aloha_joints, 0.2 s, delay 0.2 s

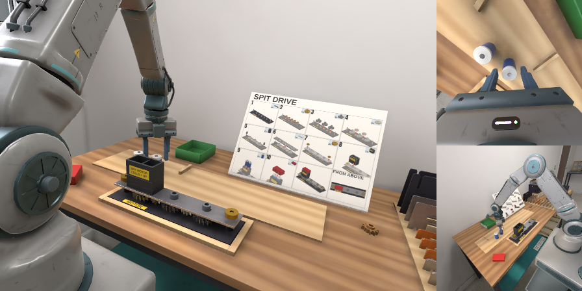R joints -15 34 5 106 -5 40 -27, 532 161 912, 0 0 -100, 77 -64 0, 50. Torso joints 532. Base. Camera -69 -311 1220, 87 38 -32, 43 -90 9
[-0.256, 0.591, 0.095, 1.847, -0.086, 0.704, -0.475, 0.45, 0.532, 0.000, 0.000, 0.000]

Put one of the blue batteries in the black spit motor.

[-0.256, 0.592, 0.095, 1.846, -0.087, 0.705, -0.475, 0.21, 0.532, 0.000, 0.000, 0.000]
